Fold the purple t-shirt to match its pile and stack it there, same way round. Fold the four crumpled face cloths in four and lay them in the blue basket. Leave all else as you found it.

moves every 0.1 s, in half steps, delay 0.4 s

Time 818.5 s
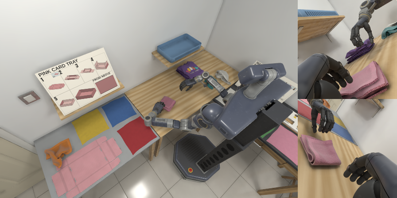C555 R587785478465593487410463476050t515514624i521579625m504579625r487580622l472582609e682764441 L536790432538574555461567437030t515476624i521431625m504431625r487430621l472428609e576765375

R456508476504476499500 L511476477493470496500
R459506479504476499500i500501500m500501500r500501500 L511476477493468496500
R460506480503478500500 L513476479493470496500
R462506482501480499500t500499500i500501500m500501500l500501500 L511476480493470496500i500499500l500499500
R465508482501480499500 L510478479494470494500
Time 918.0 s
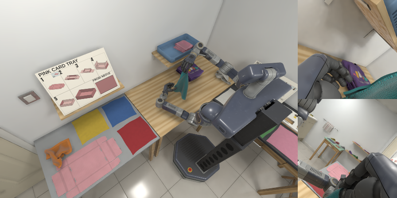C555 R578712469468582452454443432000t513539626i521550625m504550626r487547622l472549609e668715483 L562758469591510540541500409029t515475624i521431625m504431625r487431622l472428609e593762387

hold
hold
hold
hold
hold
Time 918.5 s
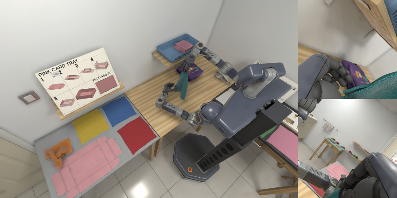C555 R578712469468582452454443432000t513539626i521550625m504550626r487547622l472549609e668715483 L562758469591510540541500409029t515475624i521431625m504431625r487431622l472428609e593762387

hold
hold
hold
hold
hold
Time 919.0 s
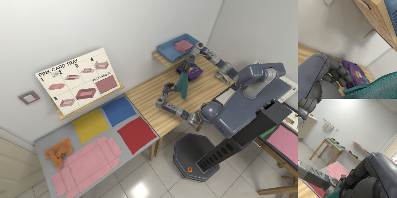C555 R578712469468582452454443432000t513539626i521550625m504550626r487547622l472549609e668715483 L562758469591510540541500409029t515475624i521431625m504431625r487431622l472428609e593762387

hold
hold
hold
hold
hold
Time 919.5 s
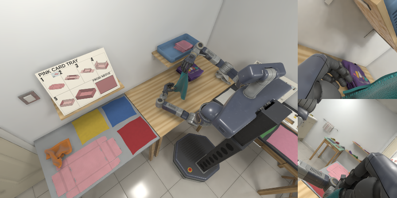C555 R578712469468582452454443432000t513539626i521550625m504550626r487547622l472549609e668715483 L562758469591510540541500409029t515475624i521431625m504431625r487431622l472428609e593762387

hold
hold
hold
hold
hold
hold
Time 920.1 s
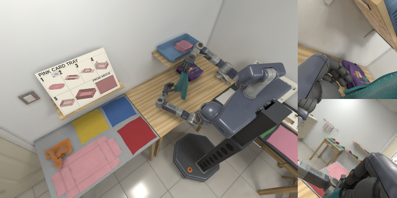C555 R578712469468582452454443432000t513539626i521550625m504550626r487547622l472549609e668715483 L562758469591510540541500409029t515475624i521431625m504431625r487431622l472428609e593762387

hold
hold
hold
hold
hold
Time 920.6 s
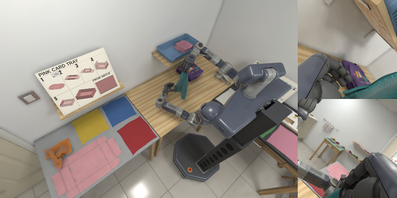C555 R578712469468582452454443432000t513539626i521550625m504550626r487547622l472549609e668715483 L562758469591510540541500409029t515475624i521431625m504431625r487431622l472428609e593762387

hold
hold
hold
hold
hold
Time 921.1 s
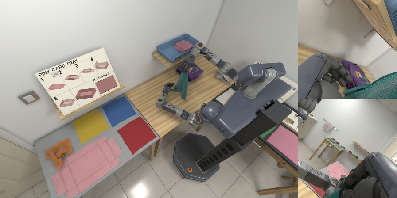C555 R578712469468582452454443432000t513539626i521550625m504550626r487547622l472549609e668715483 L562758469591510540541500409029t515475624i521431625m504431625r487431622l472428609e593762387

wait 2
Lt500495500i500504500m500504500r500506500l500505500
hold
Lt500495500i500504500m500504500r500506500l500505500
Lt500496500i500504500m500504500l500504500
Lt500499500i499500500m500499500r500503500l500504500
Lt500494499i500503500m500501500r500503500l500504500
Lt500499500i501500500r500502500l500502500
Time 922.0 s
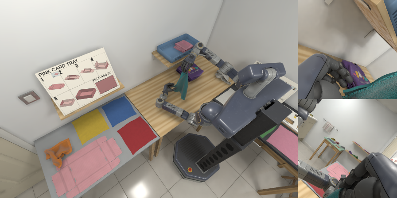C555 R578712469468582452454443432000t513539626i521550625m504550626r487547622l472549609e668715483 L562758469591510540541500409022t515471624i521434625m504434625r487436622l472433609e593762387

Lt500494498i500504499m500502500r500502500l500502500
Lt500502500i500501500r500498500l500498500
Lt500499500m499500500r500502500l500502500
Lt500495499i500502500m500501500
Lt501489497i500505498m500502499
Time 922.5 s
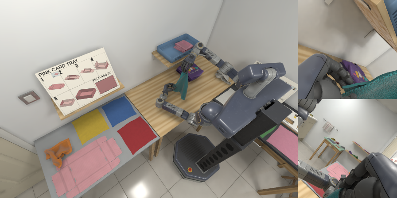C555 R578712469468582452454443432000t513539626i521550625m504550626r487547622l472549609e668715483 L562758469591510540541500409013t515465623i521438625m504437625r487440622l472438609e593762387

hold
Lt500496499i500503500r500501500l501501500
Lt500494498i500504499m500502500
Lt501491497i499506499
Lt501489497i499507498m500503500r500501500l500501500
Lt501490496
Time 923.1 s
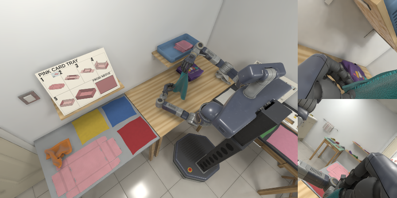C555 R578712469468582452454443432000t513539626i521550625m504550626r487547622l472549609e668715483 L562758469591510540541500409005t516460622i521440624m504439624r487442622l472440609e593762387

Lt501489496m500503499r500502500l500502500
Lt501489496i500509497
hold
hold
Lr500501500
